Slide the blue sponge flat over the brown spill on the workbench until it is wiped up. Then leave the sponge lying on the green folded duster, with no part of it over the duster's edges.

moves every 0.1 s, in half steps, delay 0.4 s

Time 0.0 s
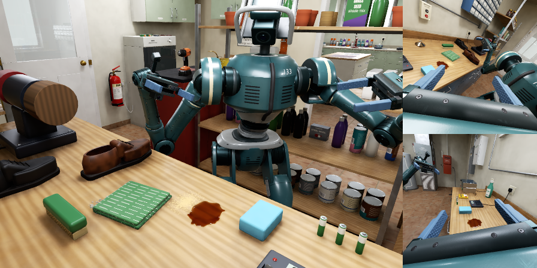C521 R484547446561507421428465440110e461614508 L591539418403520513508479597110e661582462

hold
R500496500 L500496500
R500484500e500484500 L500484500e500484500
R500468500e502468501 L500468500e500468500
R500456500e500456500 L500454500e500456500
R500448500e491450496 L500448500e499450496
R500448500e489450497 L500448500e499452496
R500454500e496456499 L500454500e500456498
R500460500e502460500 L500460500e500460500
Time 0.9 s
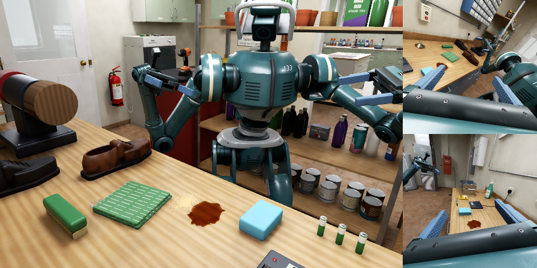C521 R484542446561507421428465440110e461611508 L591535418403520513508479597110e661578462

R500460500e504460499 L500462500e500460502
R500458500e502458500 L500458500e500458502
R500456500e500456500 L500456500e500456500
R500458500e500458500 L500458500e500456500
R500464500e507462502 L500464500e500462502
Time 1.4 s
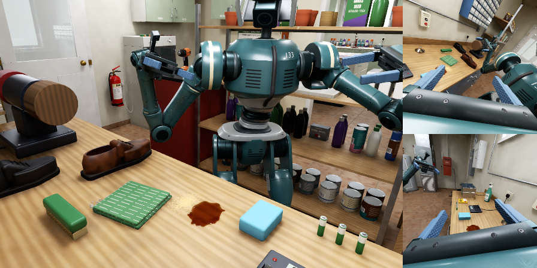C521 R484529446561507421428465440110e459598507 L591522418403520513508479597110e661566461

R500478500e516474506 L500478500e501472506
L500492500
hold
hold
hold
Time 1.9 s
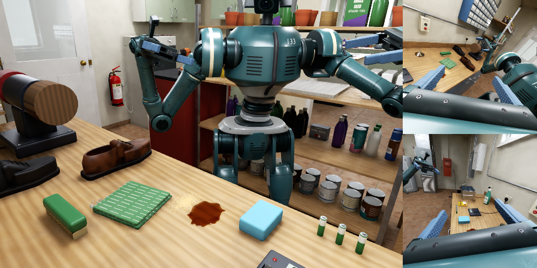C521 R484519446561507421428465440110e461586508 L591511418403520513508479597110e661554462

hold
R496496478504504499500
R493496450508510498500
R492498421512514497500
R494500403513520495500
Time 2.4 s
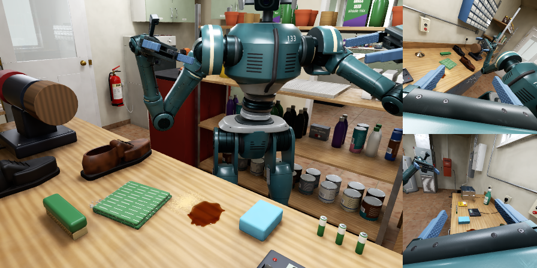C521 R484519446561507421428465440110e461586508 L591511418403520513508479597110e661554462

R497504391517526494500
R503510390519528493500
R511518398521530495500
R518524409521530495500e460448457
R527528421521530493500e469450450
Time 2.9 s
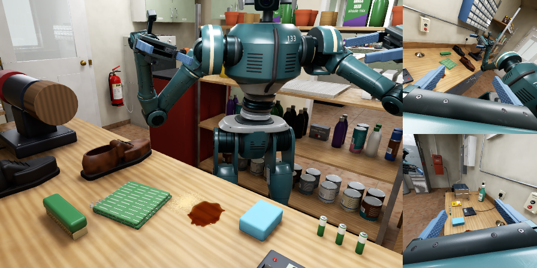C521 R482518428552513416420473446110e454581505 L591511418403520513508479597110e661554462

R534534429521532493497e475452444
R539540443521532493500
R544544454521532493495
R551550464521530493500
R557554471521530493500
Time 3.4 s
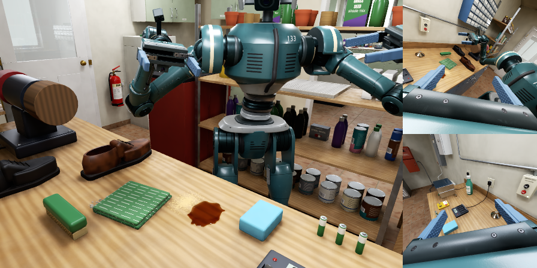C521 R487524404531527409407487465110e443567495 L591511418403520513508479597110e661554462

R561556478521530493500
R566556485521530493495e573516413
R572560492523528492500e565498422
R573562494521528493497e556480428
R572564498521530493500e555474432
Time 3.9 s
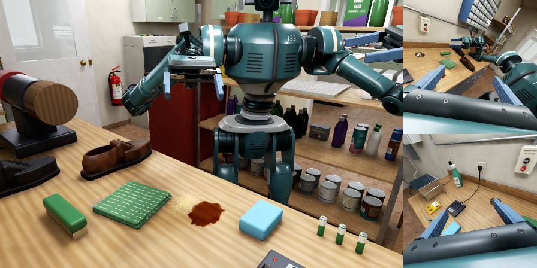C521 R500536393508543410401498490105e445560476 L591511418403520513508479597110e661554462

R572566500521530493500e560476435
R570568501521528493500e564476442
R570570501523528492496e565476448
R566570500523528492500e565474455
R562572499521528493500e562476461
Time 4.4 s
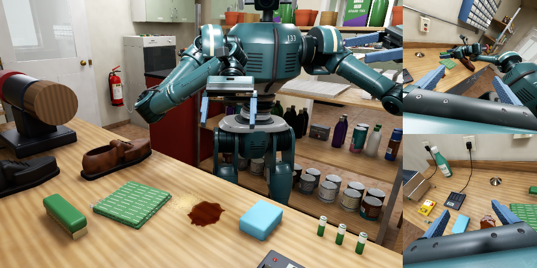C521 R518552391489560421402504517097e461559455 L591511418403520513508479597110e661553462

R554576494521528493500e558476467
R546576492520528491500e551478473
R532574490520528491500e543484481
R520570489520526491500e535484485
R508558490515522494500e522486490
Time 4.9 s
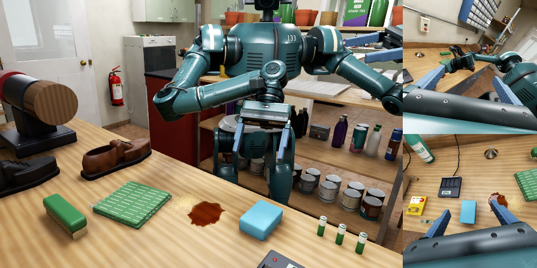C521 R536571390474575439410504543093e478553442 L591511418403520513508479597110e661553462

R500542492511516495500e511486493
R497524495e501488496
R497510495e495490497
Re496496499
hold
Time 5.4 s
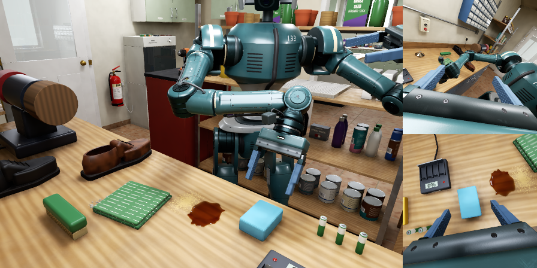C521 R542589388467585459423500563093e489548436 L591511418403520513508479597110e661554462

hold
R496518493500500500495e498494499
R492538485500500500489e495488497
R486550479500498500500
R486554477500498500496
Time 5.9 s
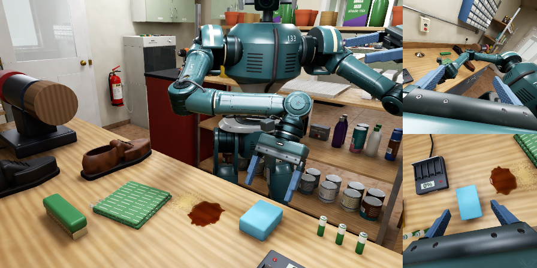C521 R542591387467586461424500564093e489546436 L591511418403520513508479597110e661554462

R489550480
R492540484500498500473
R496524491
R497512497500500500500
R498504499
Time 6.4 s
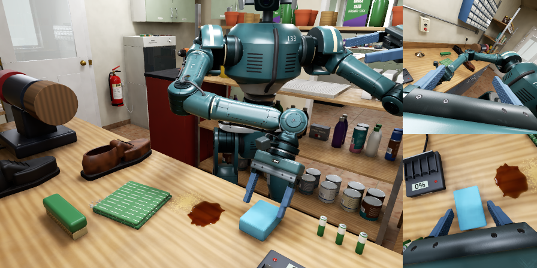C521 R539602382467586461423500564078e488546436 L591511418403520513508479597110e661554462

hold
hold
R479504505
R458504513
R438504516
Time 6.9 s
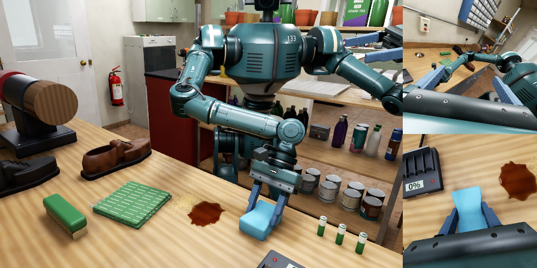C521 R538606381468586461423500564052e489548436 L591511418403520513508479597110e661554462

R431504520
R427504523
R431504528
R432504534
R434504540
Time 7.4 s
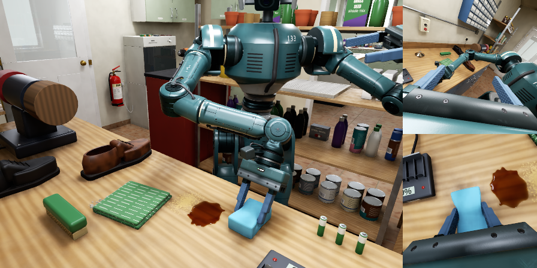C521 R530606383468586460423501563052e482548438 L591511418403520513508479597110e661554462

R437504545
R440504546502502501497
R439504544502502501496
R439504536
R443504510
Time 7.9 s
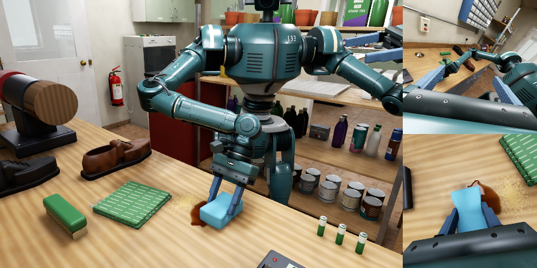C521 R513606391468586460423501563052e465547446 L591511418403519513508479597110e661554462

R452504483
R478504462
R505504453500500500500e523496478
R531504451
R547502451
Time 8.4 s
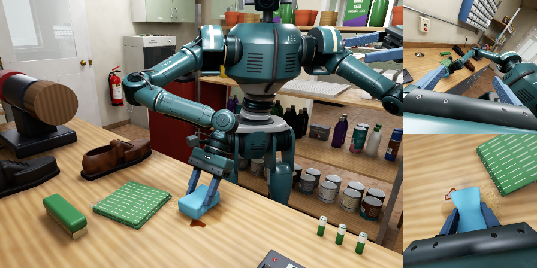C521 R499606398468586461423501564049e452545455 L591511418403520513508479597110e661554462

R556502453
R553500458
R538486470
R522472482
R508460492
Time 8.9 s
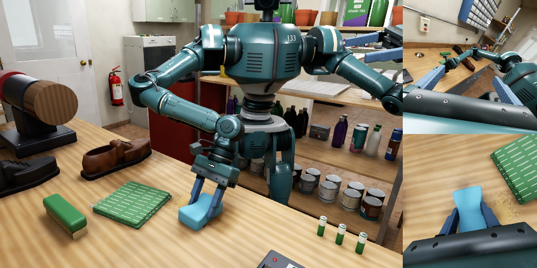C521 R504606386468586461423500564049e458545449 L591511418403520513508479597110e661553462

R503456497
R500470498500500500497
R500490500500500500496
R500498500500500500508
R500500500500500500497
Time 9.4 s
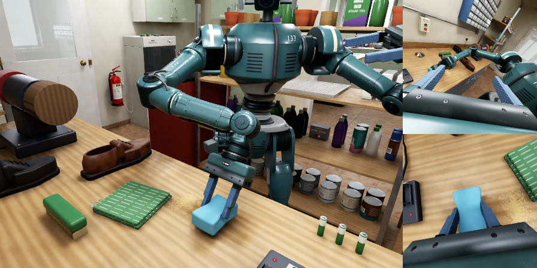C521 R511600381468586461423500564049e466544444 L591511418403520513508479597110e661553462

hold
hold
hold
hold
R479498507500498500500
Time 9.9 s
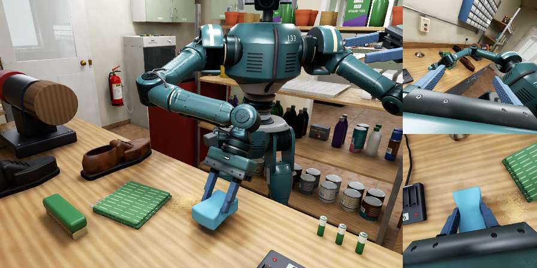C521 R511598381468586461423500564045e465542444 L591511418403520513508479597110e661553462

R456498515500494500500
R430498524500492500500
R417500530500490500500
R408500534500488500500
R406498534500488500500
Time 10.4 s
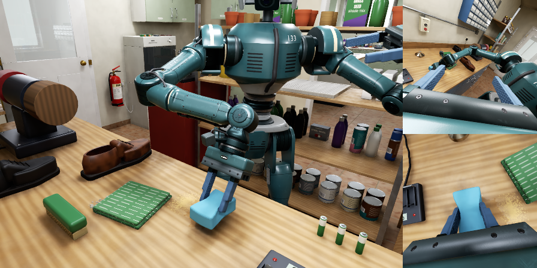C521 R508598382468586460422500563045e464542444 L591511418403519513508479597110e661553462

R405496532500488500500
R408498534502488500500
R409498533502488500500
R409500532500488500500
R415508530500490502500
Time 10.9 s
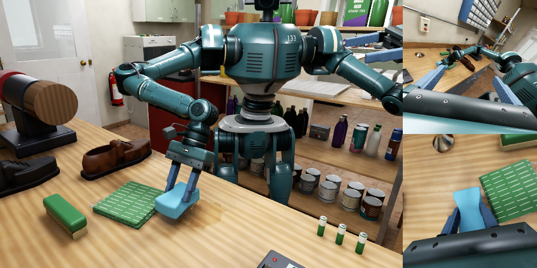C521 R486597390472586457416501555045e445538459 L591511418403520513508479597110e661553462

R424514528500492502500
R447524520500494500500
R471526509
R491518504
hold
